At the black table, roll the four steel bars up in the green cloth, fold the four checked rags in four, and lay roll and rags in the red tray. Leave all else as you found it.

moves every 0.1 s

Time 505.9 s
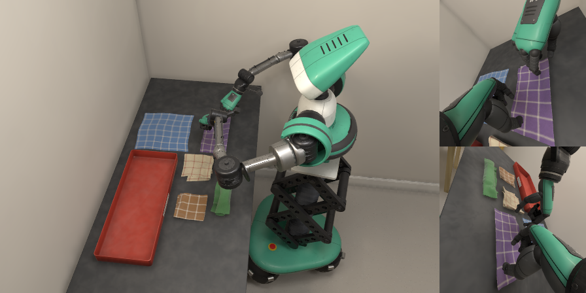C548 R507830597490599509435500424028t515517624i515576626m506544574r490540566l478539559e594777660 L486828570502600500545499411027t515483624i515424625m507456574r490460566l479461559e502773464

R493504487503482505500i500501500 L491504519500519503500t500501500i500499500
R493504488502482505500 L491504519500519503500
R493504487502481505500 L492504519499518503500
R493504488503481506500 L492504518499518503500
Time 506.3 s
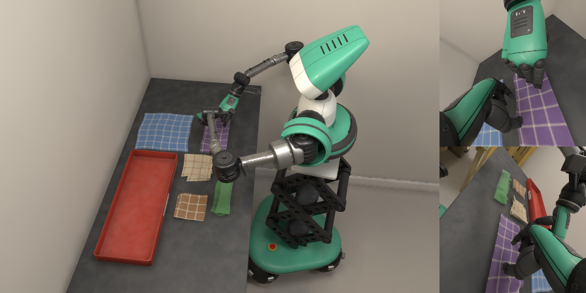C548 R503831591480598508459499409029t515517624i515577626m506544574r490540566l478539559e588779659 L482830579498600499517499401029t515483624i515423625m507456574r490460566l479461559e501774472

R493504488503482506500 L492504518500518503500e497501523
R493504489503484505500 L493503517500517503500
R494503490502486504500 L494503514500515503500
R496502493501489503500 L496502510500511502500
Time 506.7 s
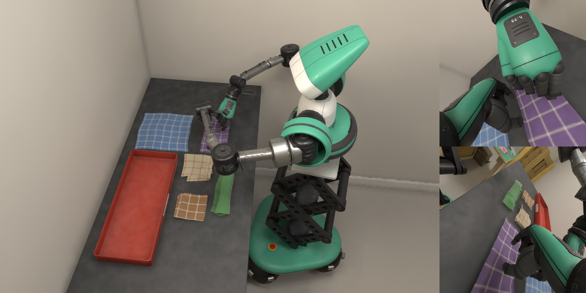C548 R500833587471596507481501402029t515517624i515577626m506544574r490540566l478539559e583781656 L479832585494600499494499400029t515483624i515423625m507456574r490460566l479461559e500775481

R498501495501493502500 L497501506500507501500
L498500504
R500500499 L499500501
R500499500500500500500
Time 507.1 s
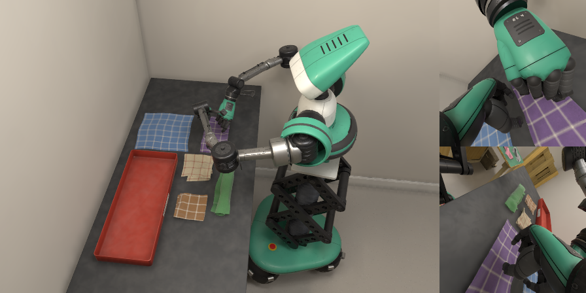C548 R499834586469595506487502401029t515517624i515577626m506544574r490540566l478539559e582782656 L478832587493600499488498401029t515483624i515423625m507456574r490460566l479461559e500776484

hold
hold
R500503500 L501502500
R500506500t500499500i500501500 L501506500t500501500i500499500
R501512501 L502512501
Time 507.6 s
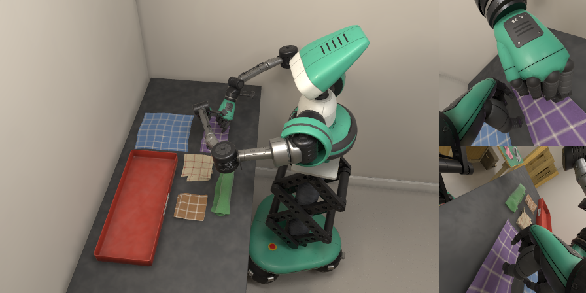C548 R499835586470595505487502401029t515517624i515577626m506544574r490540566l478539559e582782655 L478833587493600499488498401029t515483624i515423625m507456574r490460566l479461559e500777484

R501515501t500499500e500502499 L502516502t500501500i500499500
R501518501t500499500 L503519502
R501518501 L502519502
R501518501 L502517501
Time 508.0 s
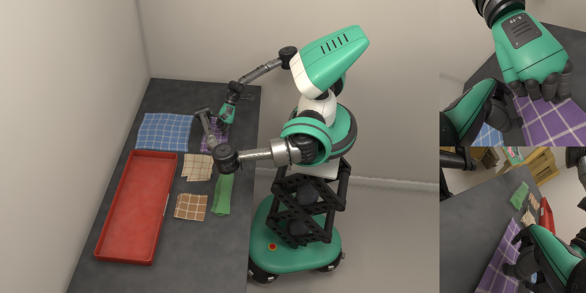C548 R500841586470595506488502401030t515516624i515578626m506544574r490540566l478539559e582784655 L479840588493600499488498401030t515484624i515422625m507456574r490460566l479461559e501780485

R500515501 L501514500
R500511500 L500511500
R500508500 L500509500
R500506500 L500506500
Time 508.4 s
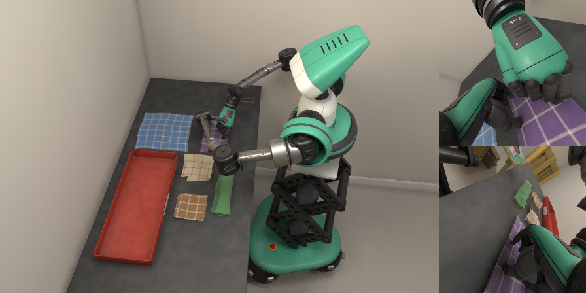C548 R500846586470595505488502401030t515516624i515578626m506544574r490540566l478539559e582786654 L479845588493600499488498401030t515484624i515422625m507456574r490460566l479461559e501782486

L500504500
R500504501i500501500
hold
L500503499i500499500
Ri500502500
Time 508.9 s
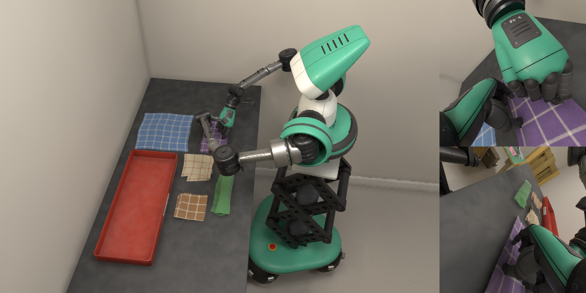C548 R500846586469595505488501401030t515515624i515577625m506544574r490540566l478539559e582786654 L479845588493600500488499401030t515484624i515422625m507456574r490460566l479461559e501783486

hold
Rt500503500i500498500 Lt500497500i500502500
Rt501509499i501492499m500500499r500500498l500501499 Lt501491499i501508500m500500498r500499498l500500499
Rt502514498i502486498m500500497r500500497l501500497 Lt501485498i501514499m500500497r500500497l500500497
Rt502515498i502484498r500500497l501501497 Lt501486498i502514498m500500497r500500497l501500497
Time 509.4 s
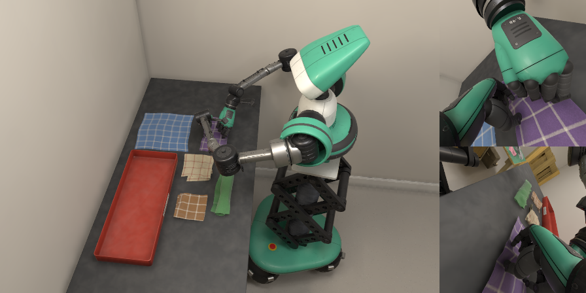C548 R500846586469595505488501401020t515523623i515572624m506544572r490540565l479539558e582786654 L479845588493600500488499401019t515476624i515428625m507456572r490460564l479461558e501783486

R500503501t501508499i501490499m500500497r500500497 Lt500493499i501509499m500500497r500500497
Rt500503500i500496500m500500497r500500497l501501498 Lt500499500i500502500
Rt500499501i500500501m500500497r500500497l500500498 Lt500505501i500496501m500500501r500500501l500500501
Rt500498501i500501501m500500497r500500497l500500498 Lt499509501i499492501r500500503l500500502
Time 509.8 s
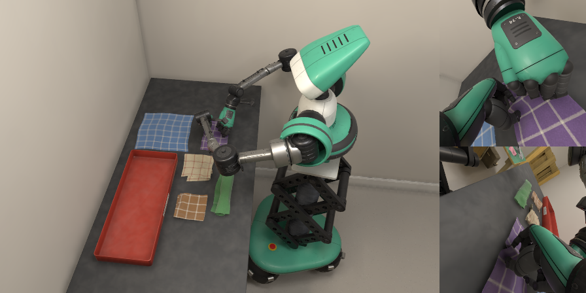C548 R500847586469595505488501401009t515530623i516564624m506544568r490540561l479540555e582786654 L479845588493600500488499401010t516471623i516435624m507456570r490460562l479461556e501783486

Rr500501498l500501499 Lt499510501i499491501m500500502r499499503
Rm499500500r500502500 Lt500508501i499490501m500500502r500500502l500500502
Rt500498501m500500502r500501502l500500502 Lt500506501i499491501m500500502r500500502l500500502
Ri499502501m500500503 Lm500500502
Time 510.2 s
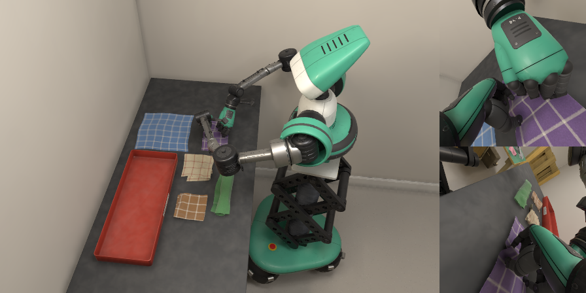C548 R500846586469595505488501401010t515529623i516564624m506544567r490541560l479541554e582786654 L479845588493600500488499401023t515481624i515428625m507456572r490460565l479461559e501783486

Rt500498501m500500503r500500502l500499502 Li499494501m500500502
Rt500497501i499503501r500500502 Lt500496500i500500501
Rt501496501i500505501m500500502r500500502l501499502 Lt501488498i501508499m500500499r500500498l500500499
Rt501494500i500507501m500500502r500499503l501499503 Lt501480496i502516497m500500497r500500497l500500497
Rt501494500i500508501m500500502r500499503 Lt502480495i503519495m500500497r500500497l501500497
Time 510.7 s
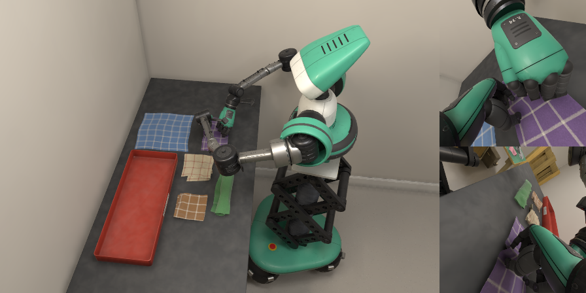C548 R500846586469595505487502401013t514527624i516565624m506544571r490541564l479539558e582786654 L479845588493600500488499401011t515471623i516433624m507456572r490460564l479461558e501783486

Rt501494500i500508501m500500502r500500502l500500502 Lt501490498i501510498m500500497r500500497l501499497
Rt501495501i499509502m500500502r500500501 Lt500499501i500501501m500500497r500500497
Rt501499501i499507502m500500502 Lt499503502i499497502r500500498l500500499
Rt501504500i500501501 Lt499507502i499494502m500500501r500500501l501501501
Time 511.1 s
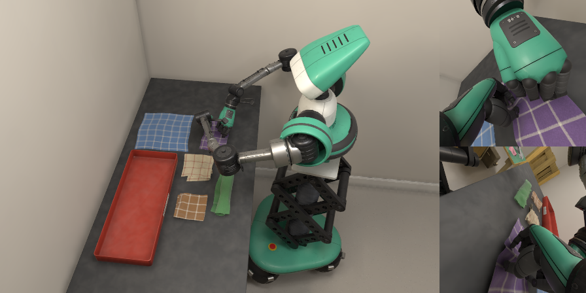C548 R500846586469595505487501401019t515522624i515568625m506543574r490540566l479539560e582786654 L479846588493600500488499401000t516463622i517442623m507456569r490460561l479460555e501783486

Rt501510499i501494499m500500498r500500498l500500498 Lt499511502i498490502m500501504r500499503l500501503
Rm500500497r500500497l501500497 Lt499512502i498489502r500499504l500501503
Rt500505499i500496499m500500497r500500497 Lt500510501i499490502m499500502r500500502
Rt500501500i500498500m500500497r500500497l500500497 Lt500508501i499491502m499499502r499500502l500500502
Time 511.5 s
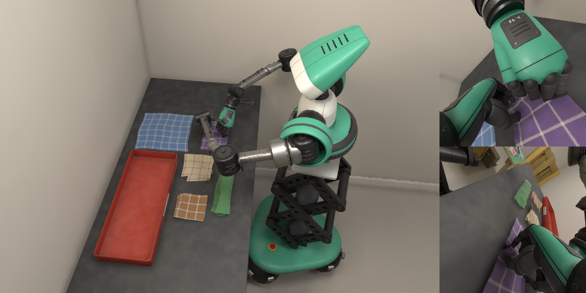C548 R500846586469595505488501401010t515530624i516565625m506543571r490540563l479539557e582786654 L479845588493600500488499401013t515474624i515435624m507457573r491459565l479461558e501783486

Rt500499500i500499500r500501498l500501498 Li499491502r500501501
Ri500500501m500500499l500501499
Rt500498500r500501500l500500501 Lt500496500i500499500
Rt500498501i500501501m500500502r500500502 Lt501488498i501508498m500500498r500500498l500500498
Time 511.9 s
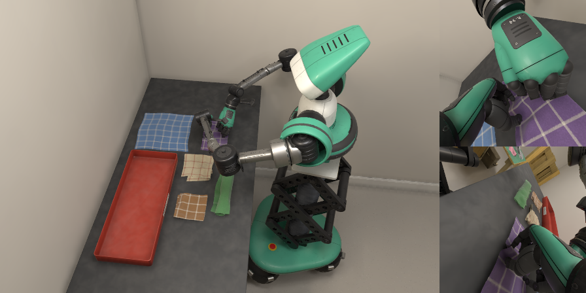C548 R500846586469595505488501401010t515529624i515565625m507543569r490541561l479540555e582786654 L479845588493600500488499401020t515479624i515431625m506456574r490460566l479461560e501783486

Rt500498501i500502500l500499504 Lt502482496i502515496m500500497r500500497
Rt500498500m500500502r500500502 Lt501482495i502517495m500500497l501500497
Rt501502500i501498500m500500504r500499503 Lt502481493i503518493m500500497r500500497l501499497
Rt501506499i501493499m500500501r500500501l500500499 Lt501487496i502511496m500500497r500500497
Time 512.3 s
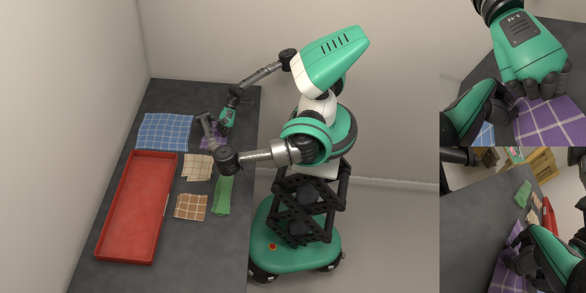C548 R500846586469595505488501401012t514528624i515566625m507543572r491540564l479539559e582786654 L479846588493600499488499401000t516461621i517445621m506456570r491460562l479461556e501783486

Rt502512497i502488497m500500498r499500497l501500497 Lt501492497i501507498m500500497r500500497l500500498
Rt501513496i502486496 Lt500495499i500504500m500500497r500500497l500500498
Rt501514495i502485495m500500497r500500497l501501497 Lt500494499i500506499m500500497l500500498
Rt501510497m500500497r500500497 Lt500495499i500505499m500500497r499499498l500499498
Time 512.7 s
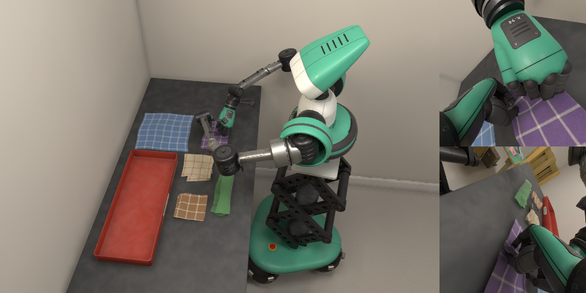C548 R500847586469595505488501401000t515538621i516556623m507543570r490540562l479539556e582786654 L479846588493600499488499401000t516461622i517445623m506456566r491460559l479460554e501783486

Rt502517494i503483493m500500497l500501498 Lt501491498i501508498m500500497r499499498l500499498
Rt502518493i503482492m500500497r500501497l500500498 Lt501493498i501507498
Rt502517493i503483493m500500497l500500498 Lt501494499i501505499m500499498r500499499l500499499
Rt501514495i500486494m500500497r500501498l500501498 Lt500496499i500503499l500499499
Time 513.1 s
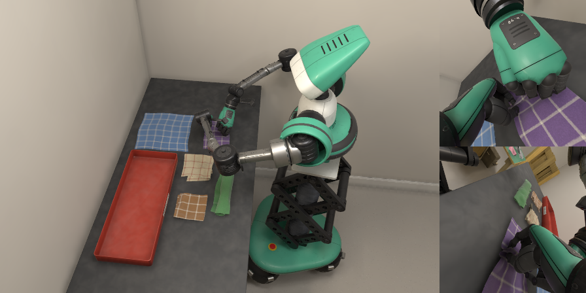C548 R499846586469595505487501401000t516539622i521554623m507543566r490541558l479540553e582786654 L479846588493600499488499401000t516461623i517445623m506456563r490459557l478459552e501783486

Rt501511496i497490496m500501498r500501498 Lt500498500i500501500r500498499
Rt503508498i501492498m500501498l500501499 Lt499500500i500500501m500500501r500499500l501500500
Rt503505499i501495499r500501499l500501499 Lt500501501i500499501m500501503r500500502l501501502
Rm500501499 Lt500499500i500501500m500501504r500501503l501501503
